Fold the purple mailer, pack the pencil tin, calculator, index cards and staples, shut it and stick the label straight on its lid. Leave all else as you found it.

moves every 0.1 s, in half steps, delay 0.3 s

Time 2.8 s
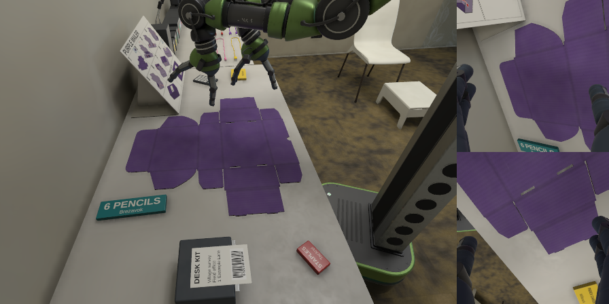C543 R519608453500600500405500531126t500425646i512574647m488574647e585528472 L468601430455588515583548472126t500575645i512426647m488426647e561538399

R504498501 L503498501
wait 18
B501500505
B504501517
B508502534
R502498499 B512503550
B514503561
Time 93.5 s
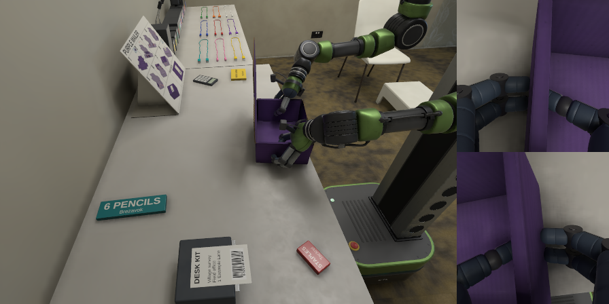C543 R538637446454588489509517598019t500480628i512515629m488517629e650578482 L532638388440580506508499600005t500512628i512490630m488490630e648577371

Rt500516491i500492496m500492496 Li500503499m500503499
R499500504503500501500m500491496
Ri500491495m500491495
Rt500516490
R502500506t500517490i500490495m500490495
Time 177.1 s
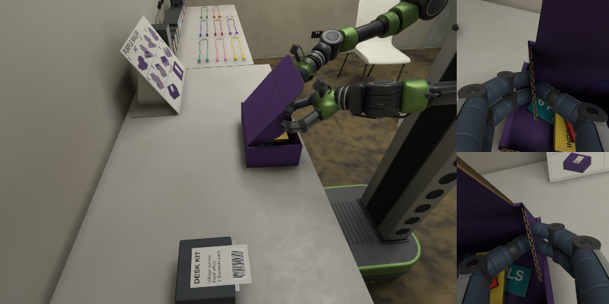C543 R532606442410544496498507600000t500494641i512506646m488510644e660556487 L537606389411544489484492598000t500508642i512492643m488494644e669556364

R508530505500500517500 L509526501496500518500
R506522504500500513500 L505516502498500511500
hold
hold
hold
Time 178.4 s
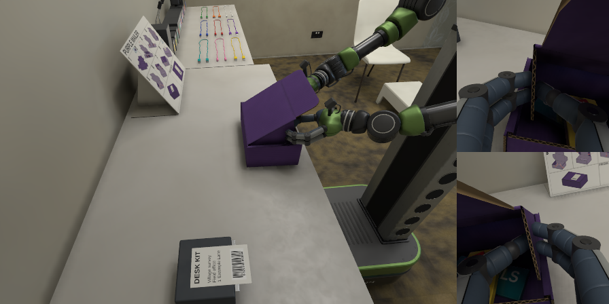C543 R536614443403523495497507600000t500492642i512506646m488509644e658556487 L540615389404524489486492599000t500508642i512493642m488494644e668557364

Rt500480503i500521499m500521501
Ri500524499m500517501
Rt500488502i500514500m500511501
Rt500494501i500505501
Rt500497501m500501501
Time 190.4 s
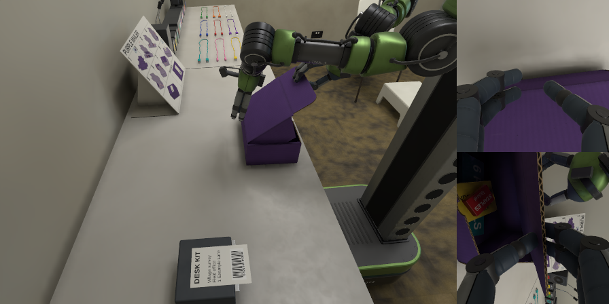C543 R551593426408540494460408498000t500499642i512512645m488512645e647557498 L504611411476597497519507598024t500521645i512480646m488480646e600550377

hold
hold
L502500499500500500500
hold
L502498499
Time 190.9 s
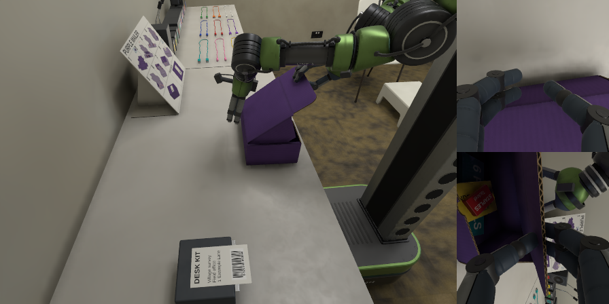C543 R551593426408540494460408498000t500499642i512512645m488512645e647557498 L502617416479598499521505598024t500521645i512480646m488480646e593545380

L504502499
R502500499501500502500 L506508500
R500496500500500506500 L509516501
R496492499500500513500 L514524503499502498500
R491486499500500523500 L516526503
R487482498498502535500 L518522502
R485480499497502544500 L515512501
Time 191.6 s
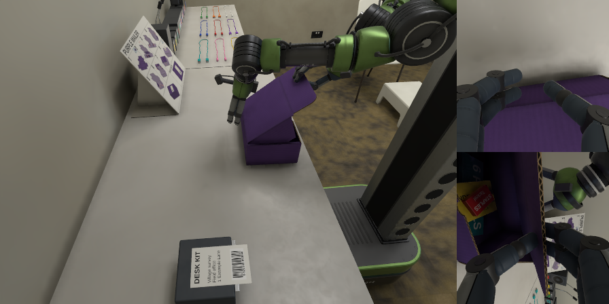C543 R551593426408539494461408498000t500499642i512512645m488512645e647557498 L502618416479598499521505598024t500521645i512480646m488480646e593545380

R485480499497502550500i500481491m500481491
R489484500498500552500 L506500500
R493490498498500552500 Lt500501500
R497498499498500552500
R501504497498500554500t500516491i500479489m500479489
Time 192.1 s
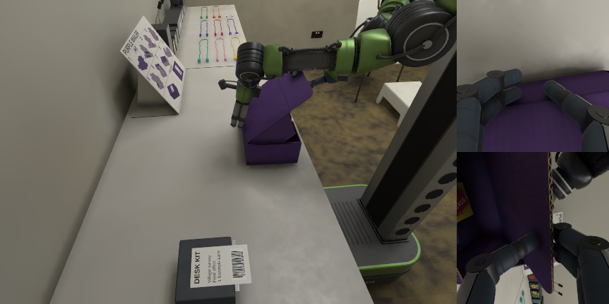C543 R548590426402517495483401499000t500499642i512513646m488513645e647557500 L505622416480598499522506597024t500521645i512480646m488480646e594546380

R504510499498498554500
R506516498498498554500
R506524500498498552500
R508532499497500550500t500515492
R506538498498498541500
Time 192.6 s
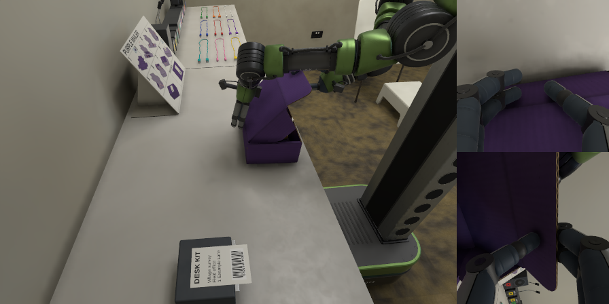C543 R547589426402482496518402500000t500499641i512514646m488514646e645557501 L505622416480598499522506597025t500522645i512480646m488480646e594546380

R503544497
R495544498500498511500
R485542499501500496500
R472536500501500485500
R461530499501500478500 Lt500500501
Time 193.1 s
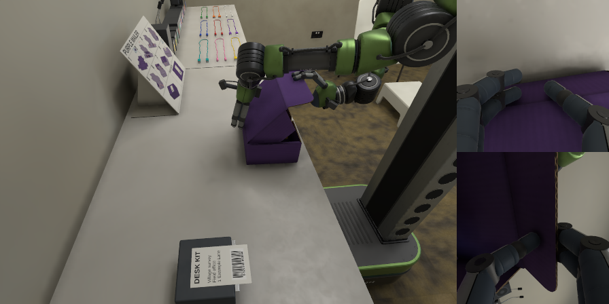C543 R548595425411454495546411502000t500499641i512514646m488514646e640559493 L505622416480598499522506597025t500522645i512480646m488480646e594546380

R459522498501500478500
R465516498499500481500
R477510500 Lt500501500
R487506500501500491500t500519489i500482492m500482492
hold
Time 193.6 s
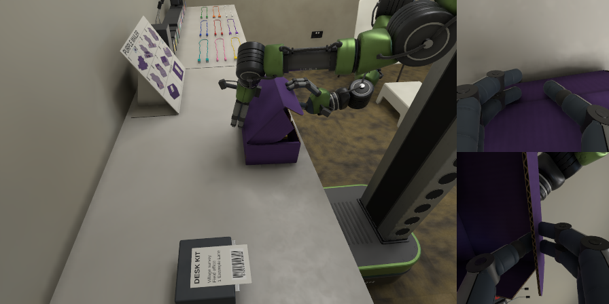C543 R543602425408460495540408502000t500498643i512512645m488512645e639559489 L505622416479598499522506597024t500521646i512480646m488480646e594546380

R496502499t500520487
Lt500502500
hold
Rt500516491i500486494m500486494
R498504501500500494500t500506497i500495498m500495498
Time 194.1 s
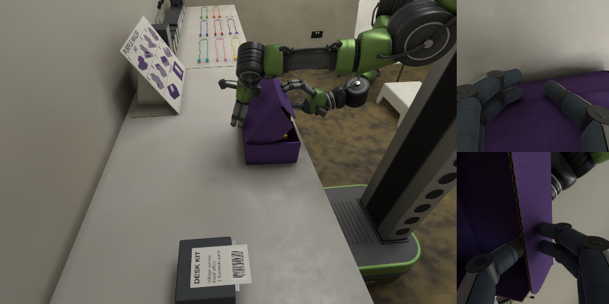C543 R540602425407464495536407502000t500496644i512513645m488513645e639559488 L505622416479598499521506598024t500521646i512480646m488480646e594546380

R500504500501500491500t500499500i500501500m500501500
R500502500500502487500t500497500i500502500m500502500
R503502501500502483500t500496500i500502500m500502500
R504498501499500481500t500496500i500503500m500503500
R506498500501500480500t500482501i500512501m500513501
R506498500501500478500t500482501i500515501m500516501
R506500500501500478500i500515501m500516501
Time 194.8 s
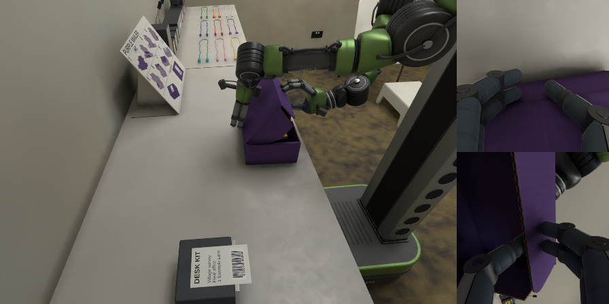C543 R540603425405469495531405501006t500493644i512517645m488517645e640559489 L505622416480598499522506597025t500521645i512480646m488480646e594546380

R504502501501500478500i500510500m500511500
R504504501501500478500m500506500
R504504501503500478500t500499500
R504506501503500478500i500498500m500499501
R504506501502500476500i500495500m500497501
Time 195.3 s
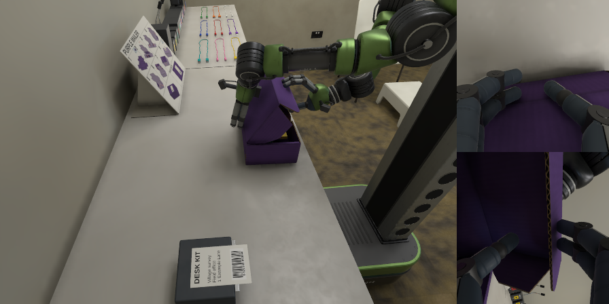C543 R541604425402482495518402501044t500475645i512536647m488536646e642559493 L505622416479598499522506597025t500521645i512480646m488480646e594546380

R504506501499500475500i500494500m500495501
R506504500500500470500i500492500m500493500
R510504498501500463500i500491500m500493500
R513504500501500457500i500491500m500493500 Lt500502500
R515504501502500452500i500492500m500493500
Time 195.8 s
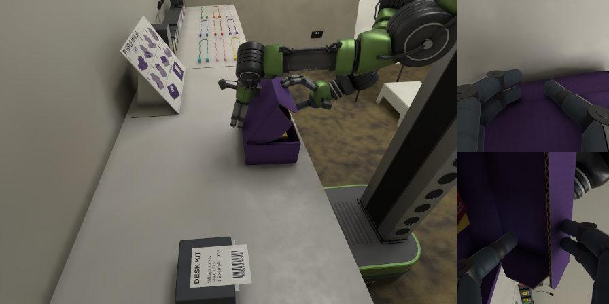C543 R541605425400497495503400500047t500474645i512538646m488538647e643558494 L505622416479598499522506597025t500521645i512480646m488480646e594546380

R519506499501498451500i500492499m500494499 Lt500502501
R521510499502498448500i500492499m500494499
R523516498501498451500
R525522497501498455500
R525528497501498463500i500496500
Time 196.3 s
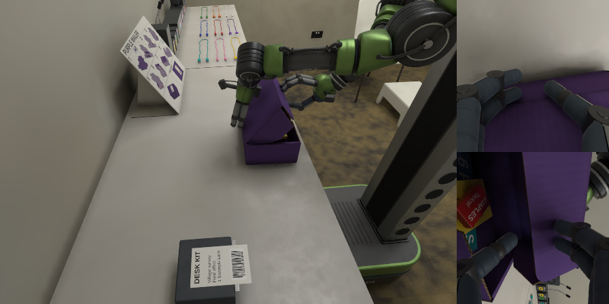C543 R543607425403524496476403498041t500474645i512532647m488532647e645558494 L505622416479598499522506597025t500522645i512480646m488480646e594546380

R523532498500498470500i500499500m500498500
R521534499499500481500i500501500m500499500
R519538499500500487500i500500501 Lt500502500
R516540498m500500501
R513540500
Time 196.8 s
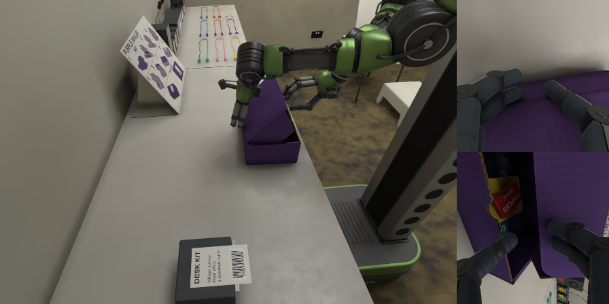C543 R548612426413549496451413497036t500474645i512526646m488529646e644558492 L505622416480598499522506597025t500522646i512480646m488480646e594546380

R511538500m500502501
R511536500m500501500 L504500501
R508528499m500499500 Lt500501500
R506520500m500496500
R504512499
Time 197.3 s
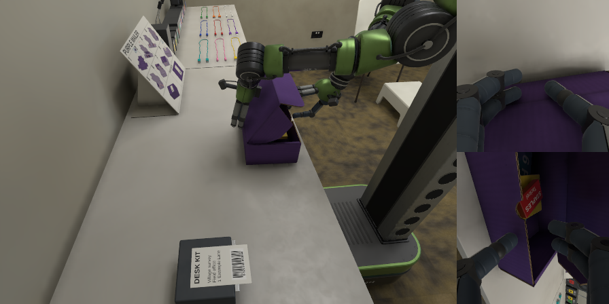C543 R551620426416554496446416497037t500474645i512526647m488529647e644559491 L505622416480598499522505597026t500522646i512480646m488480646e594546380

hold
hold
Lt500500501
hold
hold
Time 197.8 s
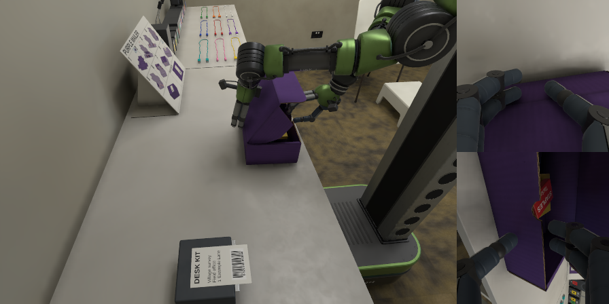C543 R551624426416554496446416497035t500474645i512526647m488526647e643559491 L505622416480598499522505597025t500522645i512480646m488480646e594546380

R509496501t500493500i500506500m500506500
R520492501 L503500501500502500500
R534482500 L505500502
R547468500499498498500 Lt500500499
R548446497497496497500
R545422494495492493500 L503498503499502503500
R533398492491488488500 L503498501t500501500
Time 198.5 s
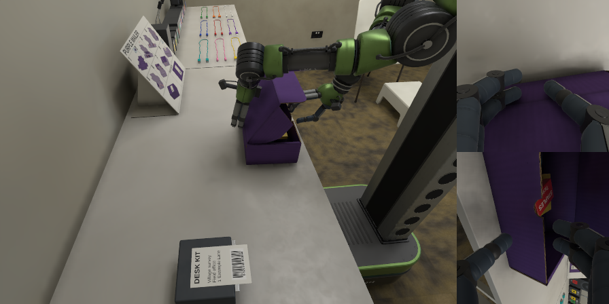C543 R555623426416554496446416497047t500467645i512531647m488531647e644558493 L505622416480598499522505597025t500521646i512480646m488480646e594546380

R523380492488484485500
R506368493485480482500
R493364498482478479500
R474368503479474478500
R451378507477474477500 Lt500502501
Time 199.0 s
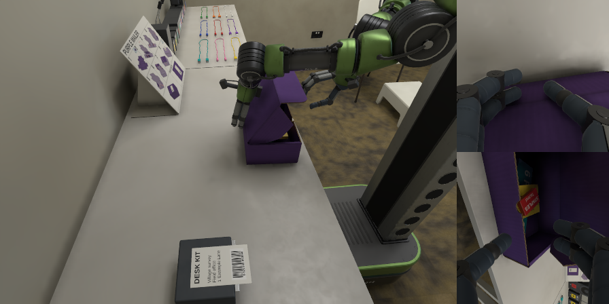C543 R562605425421560487440420497048t500467645i512532647m488532647e648557499 L505622417479598499523506597024t500521645i512480646m488480646e595546380

R426400512477474479500
R408422517479478482500
R402452517482482485500
R410476516486488490500
R431494510
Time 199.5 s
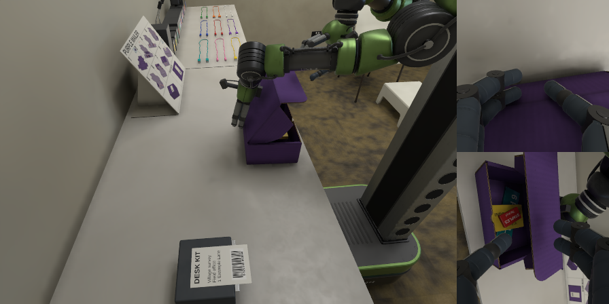C543 R556583425434568468429429497048t500467645i512532647m488532647e648558489 L505622417479598499523506597025t500522646i512480646m488480646e595546380

R458502507
R480504503
R494502500500500500500 Lt500499499
hold
hold
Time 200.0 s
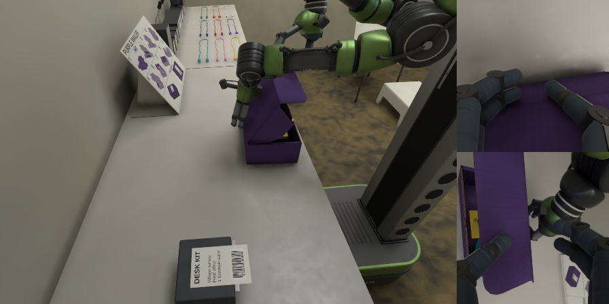C543 R539578427442569456425434497048t500467645i512532647m488532647e634560479 L505622417479598499523506597026t500523646i512480646m488480646e595546380

R502500499
hold
R502502499
R504506499499500498500 Lt500500501
R504512499
R506522500499502496500
R504530501500502494500
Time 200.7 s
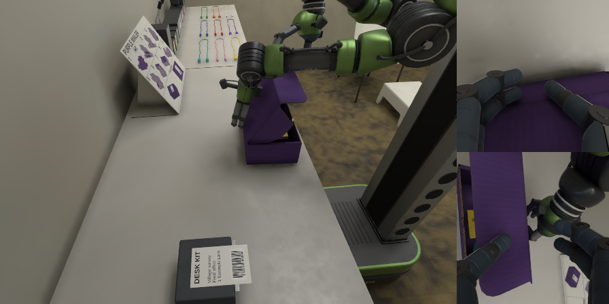C543 R538578427442569456425434497048t500467645i512532647m488532647e633560479 L505622417479598499523506597025t500522645i512480646m488480646e595546380

R504536499501502491500
R500538500500500489500
R497540499500500487500
R493540498499500485500
R491538499501500485500
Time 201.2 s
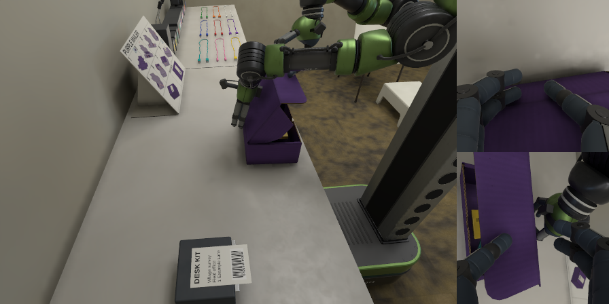C543 R538583427444570456422437498047t500467645i512532647m488532647e633560479 L505622417479598499523506597025t500522646i512480646m488480646e595546380

R491538499502500487500
R491538499500500489500
R497540499501500491500
R502540499 Lt500500499
R508540499
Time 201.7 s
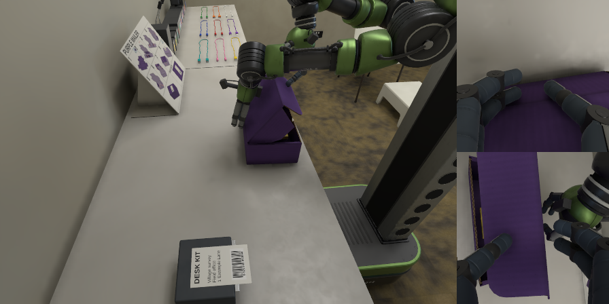C543 R537591427451576456417445497047t500467645i512532647m488532647e629560477 L505622417479598499523506597025t500521646i512480646m488480646e595546380

R511540500
R513540500
R513538500499500503500
R513534500
R508526499499500504500
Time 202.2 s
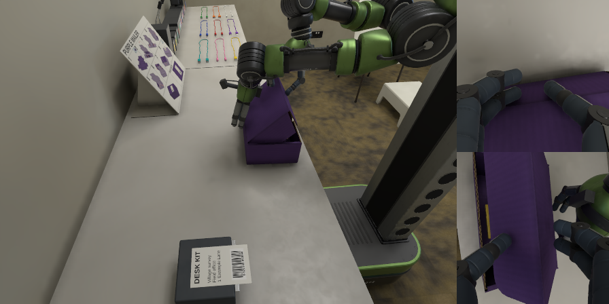C543 R538599427455578456414449497048t500466645i512532647m488532647e629560477 L505622417479598499523506597024t500521645i512480646m488480646e595546380

R506518500t500500501
Lt500501501
R502504499t500501501
hold
hold
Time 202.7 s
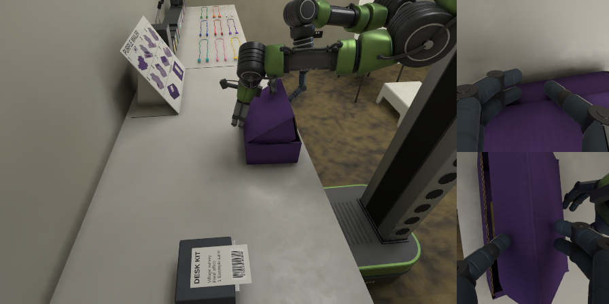C543 R540605427454577456415448497048t500466645i512532647m488532647e632560478 L505622417479598499523506597024t500521645i512480646m488480646e595546380

R500504500t500501500
R502508499499502504500
R506516500500502506500t500501499
R508524499500500511500t500501499
R513528500500500513500
R515532499500500513500t500501500
